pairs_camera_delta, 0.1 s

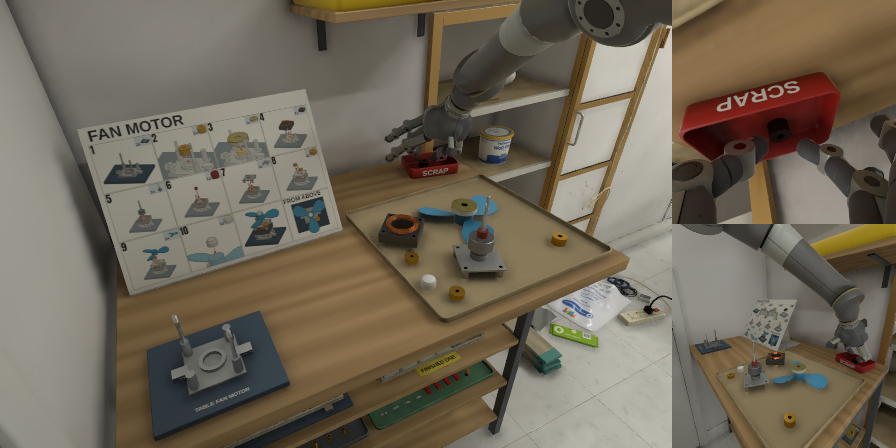R 235 -184 1071, -20 41 89, -98 -18 -14, 28, tips 0 -28 175, 30 94 176, 0 23 178, -30 98 175. Base. Camera 488, -5 -84 -55

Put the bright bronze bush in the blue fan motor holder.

position x=-1 y=-16 z=-11 rotation rx=-0.1 ry=+0.0 rz=+0.1 grip=+12 thumb thumb_x=+0 thumb_y=-5 thumb_z=+0 index index_x=+0 index_y=+19 index_z=-10 middle middle_x=+0 middle_y=+7 middle_z=+0 ring ring_x=+0 ring_y=+16 ring_z=-10 | base forward=+0 left=+0 turn_left=+0.0
